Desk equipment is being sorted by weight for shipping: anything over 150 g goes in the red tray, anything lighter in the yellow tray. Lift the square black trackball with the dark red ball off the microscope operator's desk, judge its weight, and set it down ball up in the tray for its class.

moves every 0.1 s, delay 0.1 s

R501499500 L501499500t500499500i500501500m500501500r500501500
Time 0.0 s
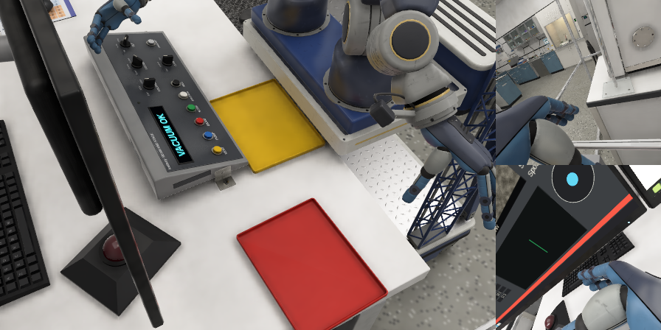C552 R434652454528495404409531471081t513490603i518589604m503590605r489590602e468572500 L565634338492589455412515546081t513510603i518411604m503411605r489410602e559549437

L497501499500502500500t500489501i500512501m500512500r500512500
L492504497499504499500t500494502i500503501m500502500r500507500
L483508495498508497500t500482503i500509502m500507500r500508500
L474511492496511496500t500496500i500504500m500505500r500504500
L468514491496515495500t500500499i500503499m500504500
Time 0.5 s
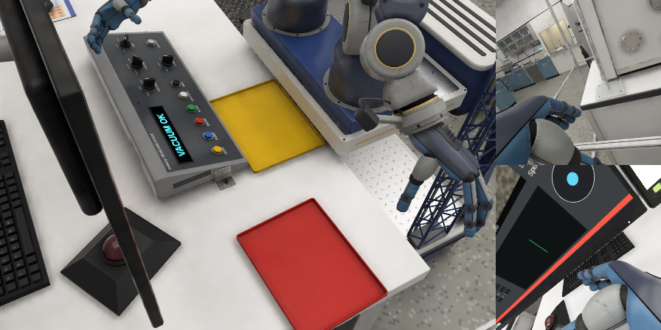C552 R434652453528495404409531472081t513490603i518589604m503590605r489590602e468572500 L558637336490588453419520554063t513496606i518422607m503419605r490420602e558549433

L464515491495517495500t500504498i500500499m500503500
L462515492495518494500t500501500m500502500
L461514494495518494500t501485501i500508501m500506500
L461513496495518494500t500499500i500501500m500501500
L461513498495518494500t500490500i500505500m500502500
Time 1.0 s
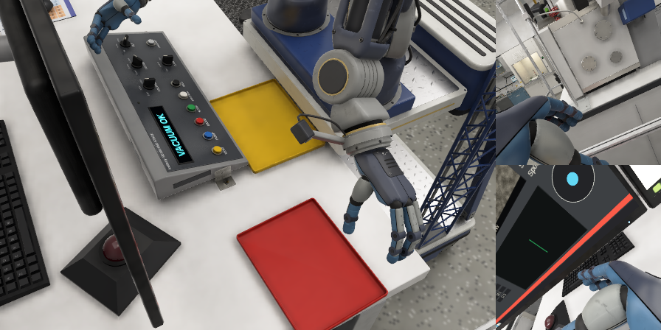C552 R434652453528495404409531472081t513490603i518589604m503590605r489590602e468572500 L537645332484585450443534575054t513492606i518426606m503425605r490422602e554551421

L461513500495518494500t499507499i500497499m500498500
L460513501495518495500
L460513503495518495500t500507499
L459513506495518494500
L460513508495518494500e490511477
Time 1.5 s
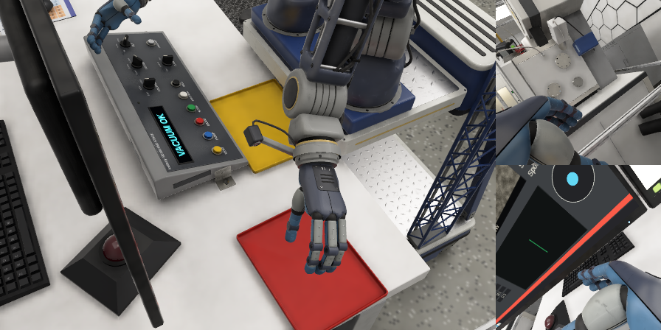C552 R434652453528495404409531472081t513490603i518589604m503590605r489590602e468572500 L517651332477583449471544585062t512498605i518423605m503423605r490422602e549555411

L459513509495518494500
L459513511495518494500
L458514514495519494500
L459515516496519494500
L458517519497518494500
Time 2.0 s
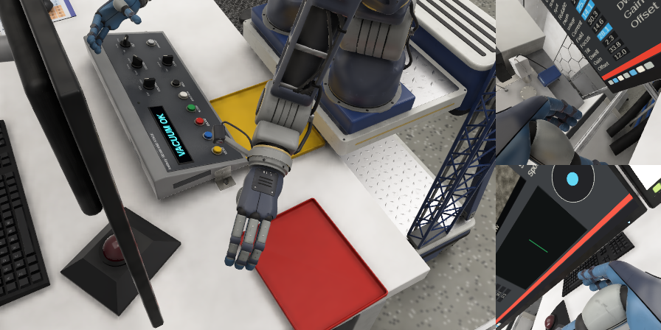C552 R434652453528495404409531472081t513490603i518589604m503590605r489590602e468572500 L492660339469581451510554584063t513499604i518423605m503423605r490422602e540562399

L458519521498518494500
L460521523500518493500
L461523526501518492500
L462524528501518491500e480515490
L464523527501517491500e481515492
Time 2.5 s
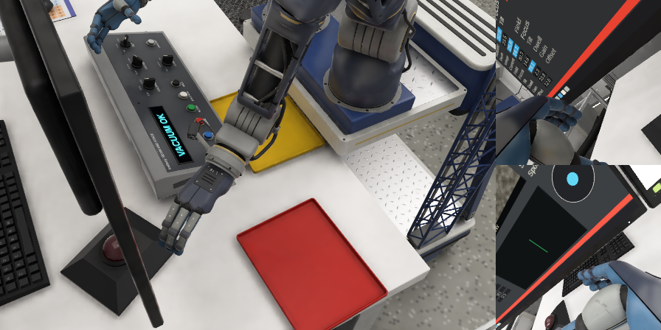C552 R434652453528495404409531472081t513490603i518589604m503590605r489590602e468572500 L470672352466586461544551574063t513499604i518423605m503423605r490422602e529570393

L466522526502515491500e480513496
L469519524502512492500e480511499
L474515520501509494500
L481510514501505496500
L487506509502502498500
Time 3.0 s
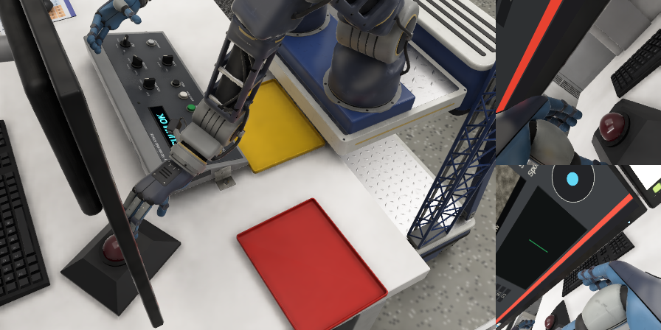C552 R434652453528495404409531472081t513490603i518589604m503590605r489590602e468572500 L455682364471591470564542565063t513499604i518423605m503423605r490422602e519576392

L492502505
hold
hold
hold
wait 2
L502498499
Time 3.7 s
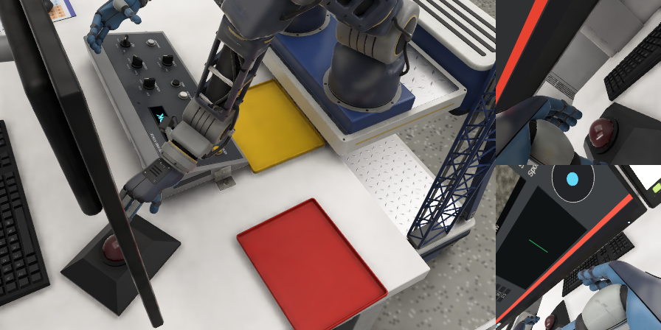C552 R434652454528495404409531472081t513490603i518589604m503590605r489590602e468572500 L453683365471591471564541565063t513499604i518423605m503423605r490422602e517577392

hold
hold
hold
L498501498501500498500
L494503495503500496500
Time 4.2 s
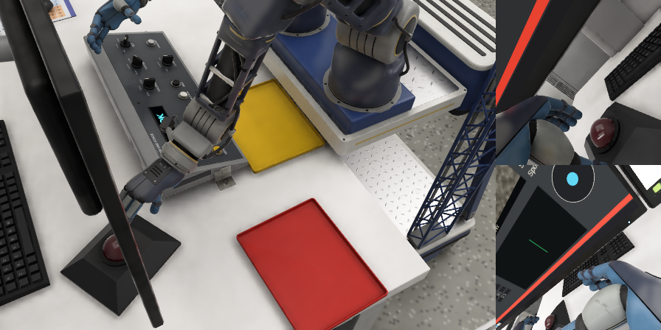C552 R434652453528495404409531471081t513490603i518589604m503590605r489590602e468572500 L452683365472592472564540565063t513499604i518423605m503423605r490422602e518576393

L490505490506500494500
L487507486508500492500
L484510484509500491500
L484512484510500491500
L488512488509500492500
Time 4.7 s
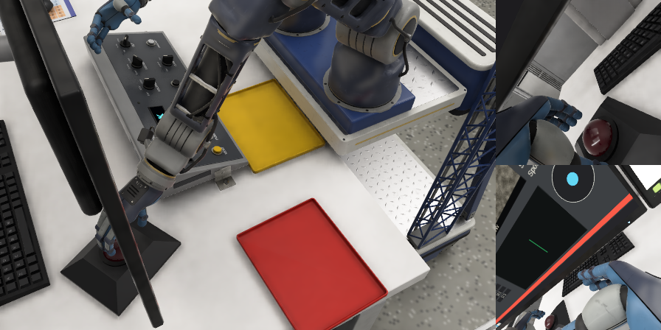C552 R434652453528495404409531472081t513490603i518589604m503590605r489590602e468572500 L445688358486598486569520570063t513499604i518423605m503423605r490422602e514579393

L493511493508500492500
L498507498507500493500
L503503503505500495500
L507500506504500497500
L509498508503500497500
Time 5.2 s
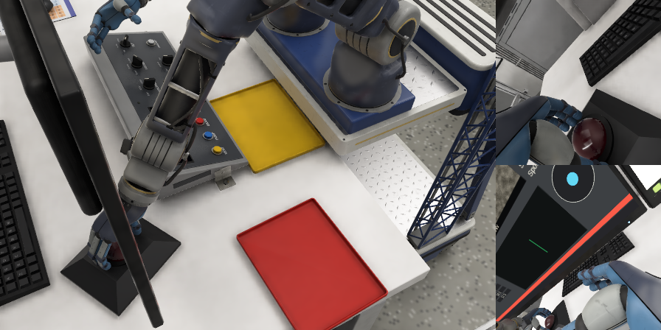C552 R434652453528495404409531472081t513490603i518589604m503590605r489590602e468572500 L445692358497600497570504571063t513499604i518423605m503423605r490422602e508580397

L507498507502500498500
L504499505502500498500
L502501500
L498502498
L498504497
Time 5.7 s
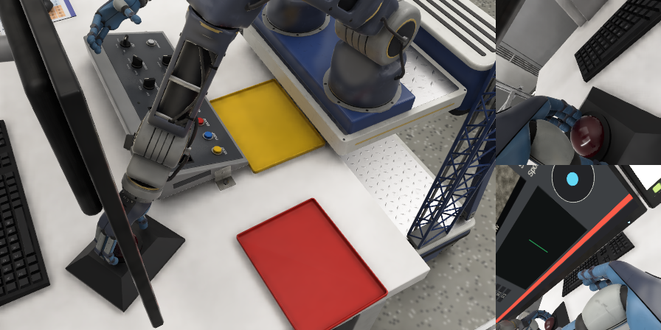C552 R434652453528495404409531471081t513490603i518589604m503590605r489590602e468572500 L446692359500600500570500571064t513499604i518423605m503423605r490422602e507579399

L499504498
hold
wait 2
L500501500t500495500i500506500m500505500r500505500
hold
Lt500495500i500506500m500505500r500505500
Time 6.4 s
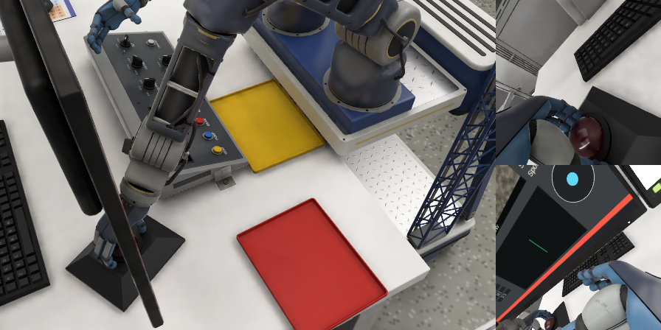C552 R434652453528495404409531471081t513490603i518589604m503590605r489590602e468572500 L446693358500600500570500571059t513497604i518426605m504425605r490425602e506581399

Lt500495500i500506500m500505500r500505500
Lt500495500i500501500m500505500r500505500
Lm500505500r500505500
Lt500495500m500505500r500505500
Lt500495500i500504500m500501500
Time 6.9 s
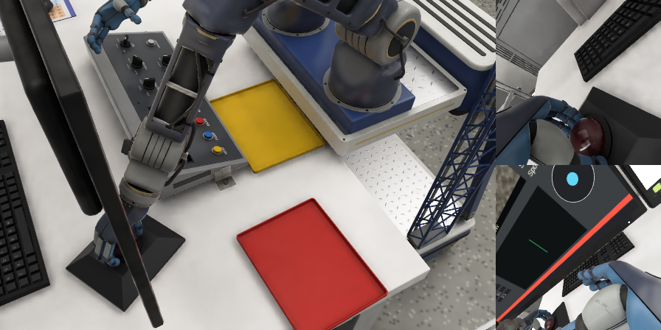C552 R434652453528495404409531471081t513490603i518589604m503590605r489590602e468572500 L446693358500600500570500571050t513492604i518428605m504429605r490432602e506581399

Lt501483498i500511499m500504499
Lt502472494i499517498m500508499
Lt502469493i499519498m500510499
Lt503469492i499521497m500512498r500502500
Lt503469492
L501501500
hold
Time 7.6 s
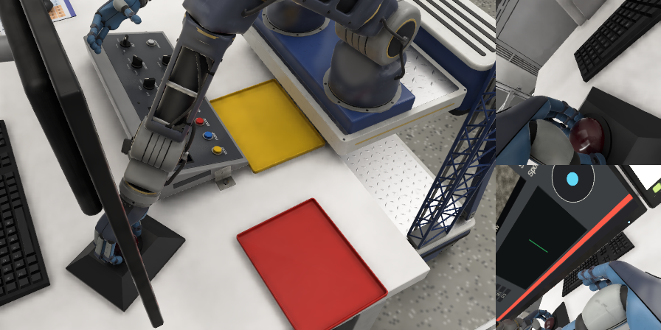C552 R434652453528495404409531471081t513490603i518589604m503590605r489590602e468572500 L446693358500600500570500571046t512489604i518430605m503430605r490436602e506580399

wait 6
L501499500
L502497500
L504493499
L507490498
R501499501 L511488496
L513487496
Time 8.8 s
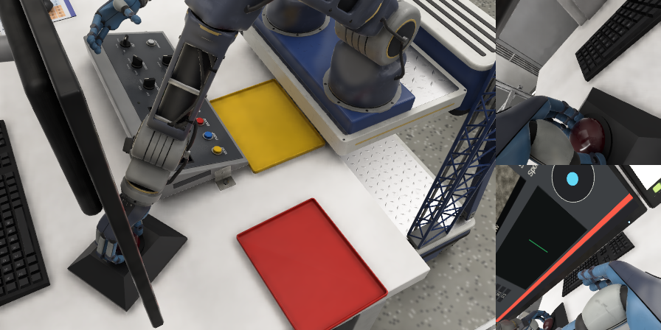C552 R434652453528495404409531471081t513490603i518589604m503590605r489590602e468572500 L448691358500600500570500571046t513489605i518430605m503431605r490436602e509578399

L514488496
L514490497
L512493497
L508495498
L505497499
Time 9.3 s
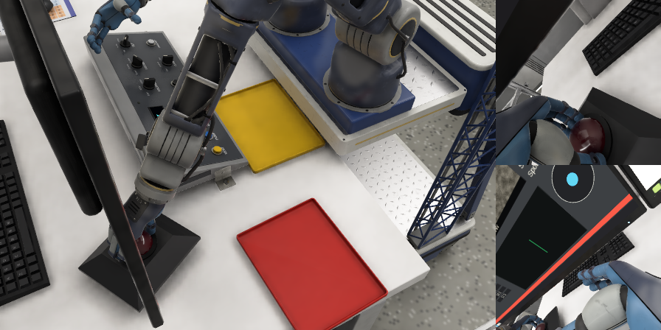C552 R434652454528495404409531471081t513490603i518589604m503590605r489590602e468572500 L454687355500600500570500571046t513489605i518430605m503431605r490436602e515575398

hold
hold
hold
hold
hold
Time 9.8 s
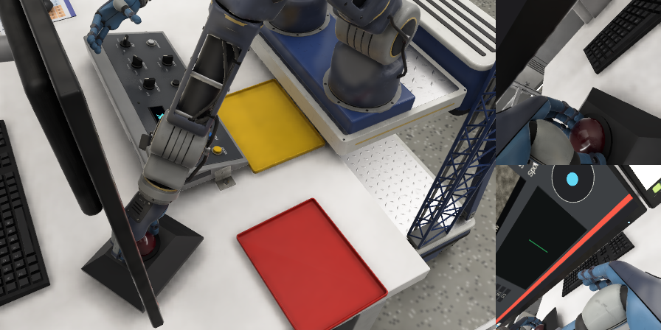C552 R434652454528495404409531471081t513490603i518589604m503590605r489590602e468572500 L455687355500600500570500571046t513489605i518430605m503431605r490436602e515574398

hold
L500498501
hold
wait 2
L506497500500498500500
L511496500500497500500
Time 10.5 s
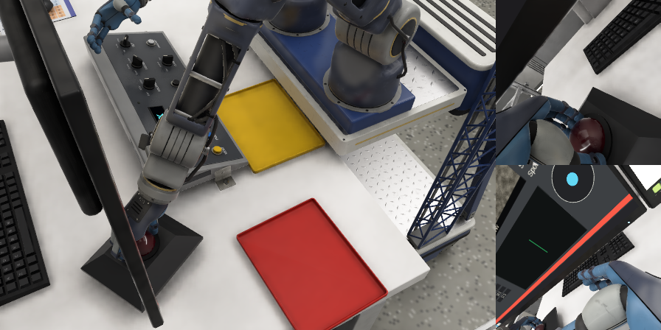C552 R434652454528495404409531472081t513490603i518589604m503590605r489590602e468572500 L455687355500600500570500572046t513489605i518430605m503431605r490436602e515574398

L518495500500495500500t501469491m501511498
L525494500500492500500
L534493499500488500500e516489502
L540493499500485500500e517488503
L542495499500482500500e513489506
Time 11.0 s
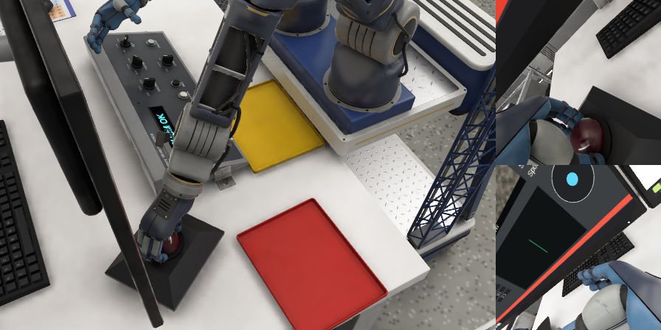C552 R434652454528495404409531471081t513490603i518589604m503590605r489590602e468572500 L470685355500600500556500583046t511488604i518430605m503430605r490436602e522569399

L542496499500481500500e510491508
L542497499500481500500e508492508
L540497500500481500500t504469492e507493508
L539498500500481500500
L539499499500480499500
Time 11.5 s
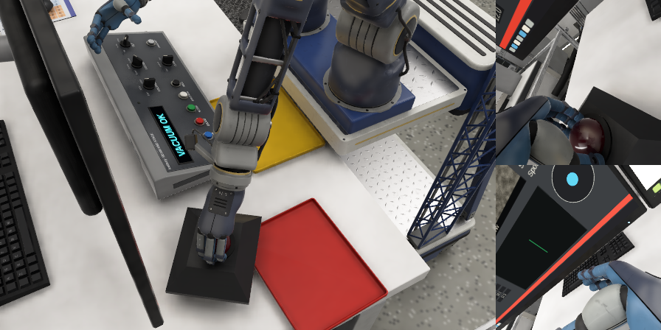C552 R434652454528495404409531471081t513490603i518589604m503590605r489590602e468572500 L491684354500600500523500597046t512488604i518430605m503430605r490436602e527565402

L539498499500480499500
L539498500499481500500
L541499500500481500500
L542500499500482500500
L540502499500483500500
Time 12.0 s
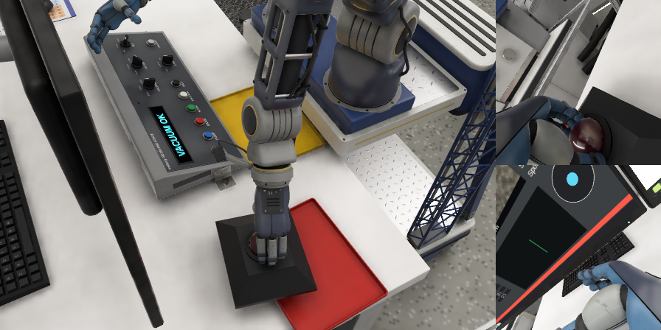C552 R434652454528495404409531471081t513490603i518589604m503590605r489590602e468572500 L512684354500600500488500599046t512489604i518430605m503430605r490436602e531562404

L537503499500485499500
L532504500500489499500
L525504500500492500500
L518504500500494500500
L512503500500496500500
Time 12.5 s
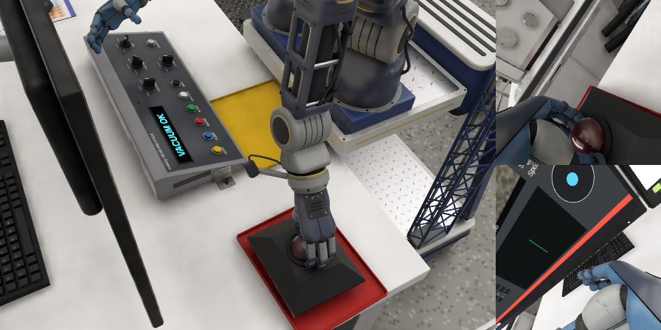C552 R434652454528495404409531471081t513490603i518589604m503590605r489590602e468572500 L527687353500600500468500595046t512489604i518430605m503430605r490436602e533563400

L506501500
hold
hold
hold
L501502501e502503494
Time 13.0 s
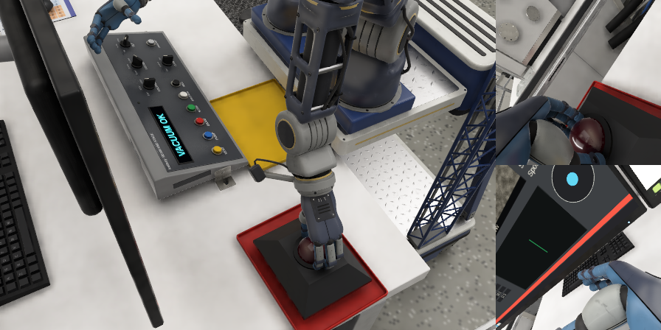C552 R434652454528495404409531471081t513490603i518589604m503590605r489590602e468572500 L529688353500600500467500594046t512489604i518430605m503430605r490436602e533564400

L501506501e501506491
L501508500
L500508500
L500506501
L501503501
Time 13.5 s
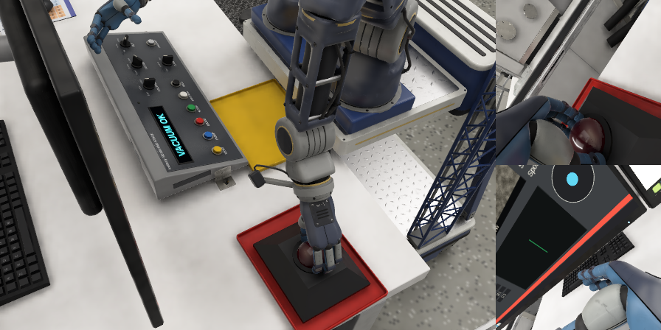C552 R434652454528495404409531472081t513490603i518589604m503590605r489590602e468572500 L529692353500600500467500594046t512489604i518430605m503430605r490436602e533567395

L501500500
hold
hold
L501498500
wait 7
L501499501t502478495i499515498m501508498
Lt500493500i500504500m500502500
Lt500501500i500499500m500499500r500499500
Lt500503500i500497500m500497500r500496500
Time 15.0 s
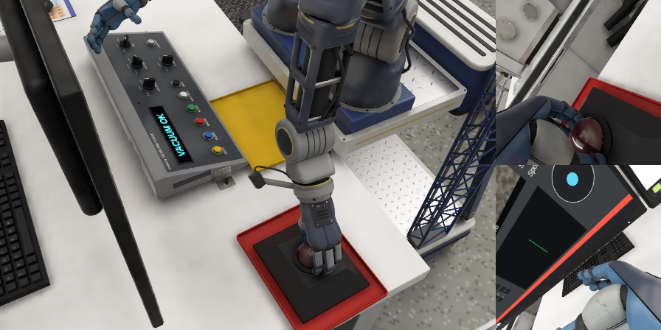C552 R434652454528495404409531472081t513490603i518589604m503590605r489590602e468572500 L529692353500600500467500594048t512490605i518429605m503429605r490436602e533567395

Lt500505499i500495500m500495500r500493500
Lt500514499i500489500m500488500r500486500
Lt500510500i500492500m500492500r500488500
Lt500505500i500498500m500497500
L500499500m500502500
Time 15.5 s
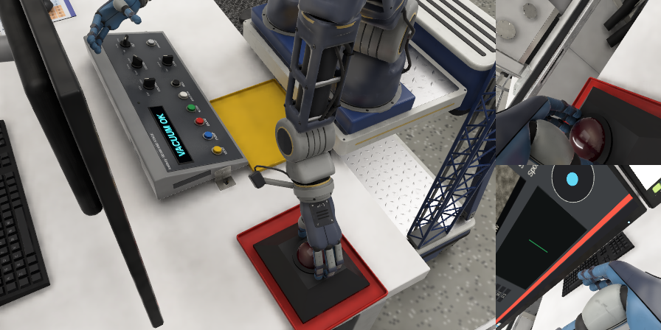C552 R434652454528495404409531472081t513490603i518589604m503590605r489590602e468572500 L529692353500600500467500594070t512502604i518419606m503419605r490422602e533567395

L500495500
L501489500499500500500t500499500
L502479497497500500500
L502472493494500499500
L503469486489500498500
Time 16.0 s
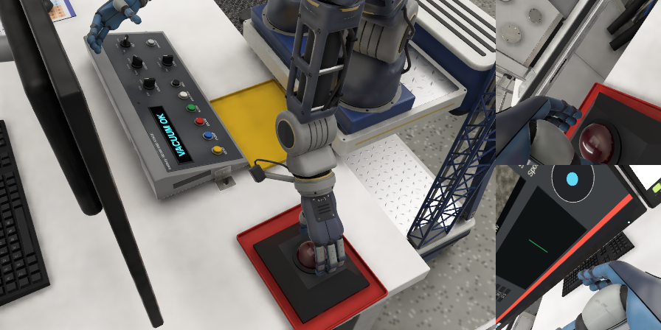C552 R434652454528495404409531471081t513490603i518589604m503590605r489590602e468572500 L529684351501600496467504594067t512500604i518421606m503421606r490421602e535562401

L504469481485500497500
L505469479482500497500
L504470480482500497500
L504471482482500497500
L503471484482500497500
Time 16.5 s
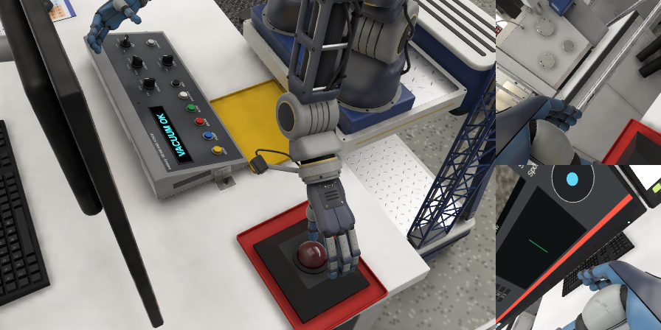C552 R434652454528495404409531471081t513490603i518589604m503590605r489590602e468572500 L531668340506594466468534588066t512500604i518421606m503421606r490421602e537559407

L503474487484500498500
L503478490487500498500
L502485493491500498500
L501490496494500499500
hold
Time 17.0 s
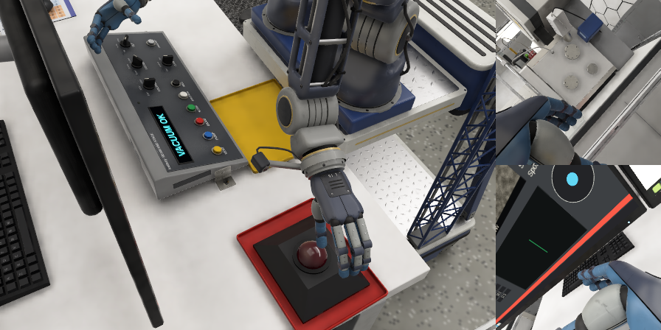C552 R434652454528495404409531472081t513490603i518589604m503590605r489590602e468572500 L532658334509584447470553579066t512500604i518421606m503421606r490421602e537558408

hold
hold
hold
hold
hold
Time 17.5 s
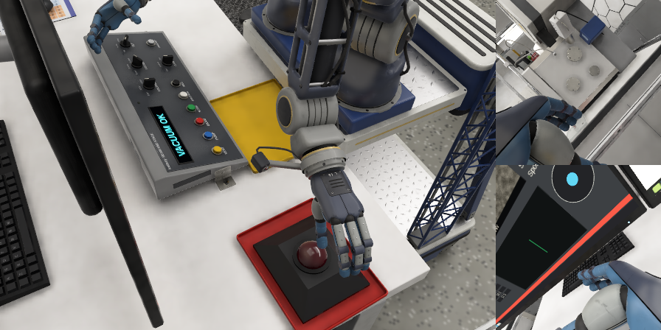C552 R434652454528495404409531472081t513490603i518589604m503590605r489590602e468572500 L532658334509584446470554579066t512500604i518421606m503421606r490421602e537558408

hold
hold
hold
hold
hold
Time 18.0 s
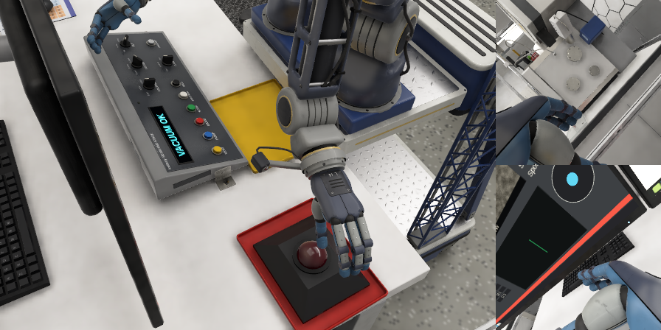C552 R434652454528495404409531472081t513490603i518589604m503590605r489590602e468572500 L532658334509584446470554579066t512500604i518421606m503421606r490421602e537558408

done
